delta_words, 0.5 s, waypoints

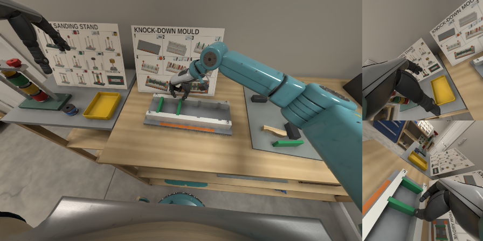R -9 380 391, -3 100 1, -93 -3 37, 13, tips 15 27 124, 15 67 126, 7 43 73. L -337 170 327, 0 100 0, 18 0 -98, 96, tips 15 12 123, 21 -106 124, 4 -106 125. Base. Camera 1291, 0 82 57, 100 0 0

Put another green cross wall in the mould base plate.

R right 177 up 1 away 23 cw 34 close 1t500500500i500500500m500500500 L right 0 tipaway 0 B500500500
